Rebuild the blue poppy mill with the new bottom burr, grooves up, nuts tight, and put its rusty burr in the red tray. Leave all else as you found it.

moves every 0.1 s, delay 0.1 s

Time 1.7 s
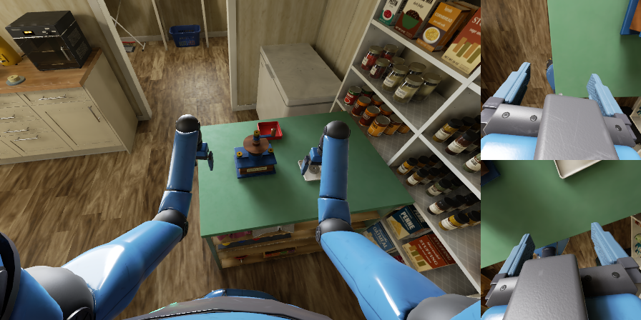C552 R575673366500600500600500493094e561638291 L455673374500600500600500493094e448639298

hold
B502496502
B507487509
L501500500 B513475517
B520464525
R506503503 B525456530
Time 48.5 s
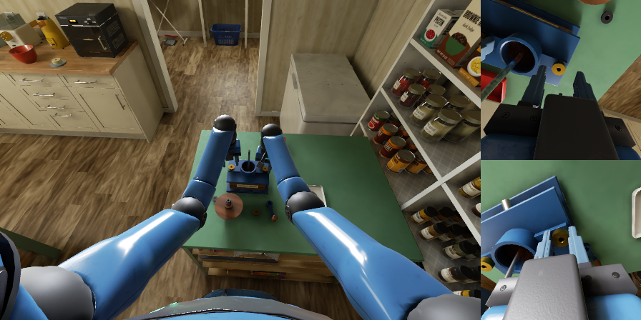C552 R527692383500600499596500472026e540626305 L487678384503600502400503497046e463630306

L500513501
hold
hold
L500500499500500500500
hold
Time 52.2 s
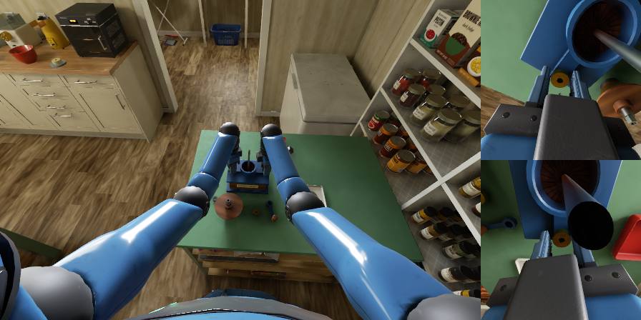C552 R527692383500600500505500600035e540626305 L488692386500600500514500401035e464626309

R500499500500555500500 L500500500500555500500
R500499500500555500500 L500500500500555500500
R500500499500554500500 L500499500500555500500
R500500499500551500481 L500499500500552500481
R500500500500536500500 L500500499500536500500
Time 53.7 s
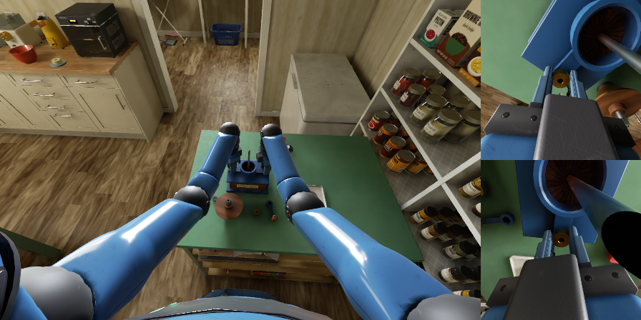C552 R527691383500600500455500589027e540626304 L488692386500600500561500421027e464626309

R500499499500441500500 L500499499500441500500
R500499499500441500500 L500499499500441501500
R500499499500444500510 L500499499500444501510
R500499499500461500508 L500499499500461500508
R500500499500484500500
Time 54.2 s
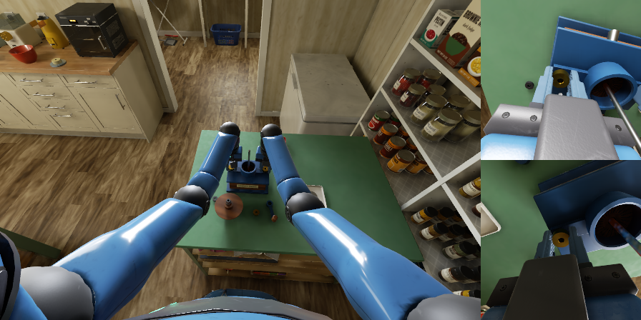C552 R527691383500600500401500511027e540626304 L488691386500600500600500508027e464626310

R500500499500517500500 L500499499500517500500
R500500499500545500500 L500500499500545500500
R500499500500557500500 L500500499500557500500
R500499501500559500500 L500500500500559500500
R500499500500559500500 L500500500500559500500
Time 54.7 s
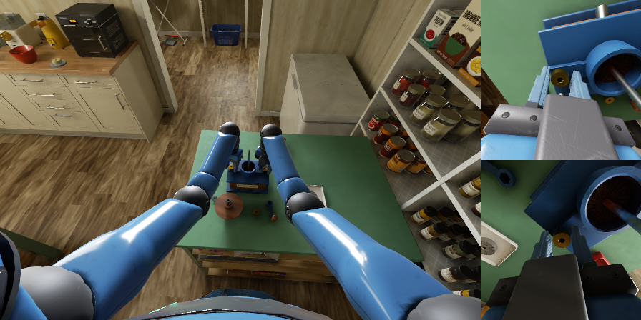C552 R527691383500600500426500568035e540626305 L488691386500600500585500447035e464626310

R500500500500559500500 L500500500500559500500
R500500500500559500500 L500499500500559500500
R500499500500559500500 L500499500500559500500
R500499499500559500500 L500499500500559500500
R500500499500559500500 L500500499500559500500
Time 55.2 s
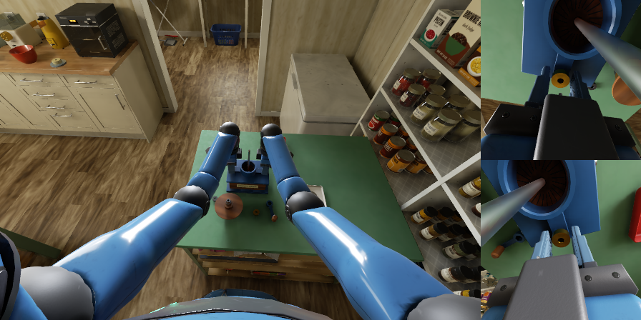C552 R527691383500600500529500596035e540626305 L488691386500600500489500401035e464626310

R500500499500560500500 L500500499500559500500
R500500500500560500500 L500500500500559500500
R500499500500559500500 L500499500500560500500
R500499500500555500481 L500499500500556500481
R500500500500539500500 L500500499500539500500
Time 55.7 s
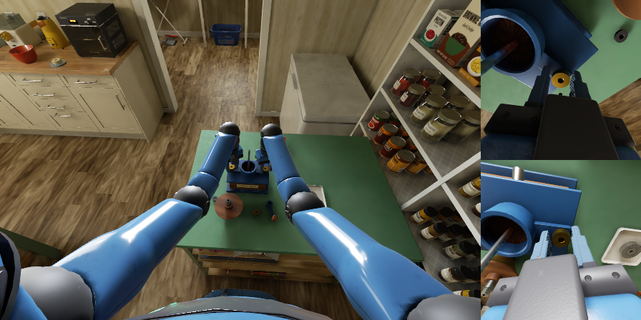C552 R527691383500600500599500516035e540626305 L488691386500600500406500466035e464626310

hold
R500499500500483500500 L500500500500482500500
R500499499500455500500 L500499500500455500500
R500499499500443500500 L500499500501443500500
R500499499500440500500 L500499500501441500500
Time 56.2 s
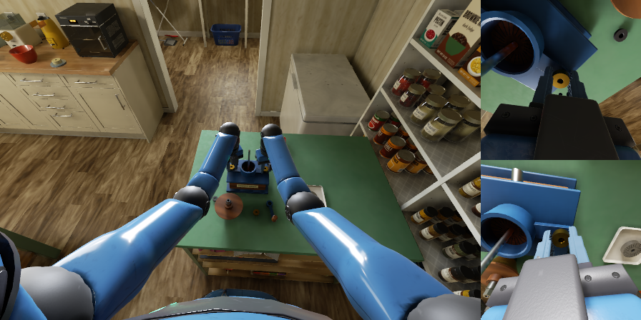C552 R527691383500600500594500535027e540626305 L488692386500600500414500448027e464626310

R500499499500440500500 L500499500500441500500
R500499499500441500500 L500499500500441500500
R500499499500441500500 L500499500501441500500
R500499499500441500500 L500499500501441500500
R500499499500441500500 L500499500501441500500
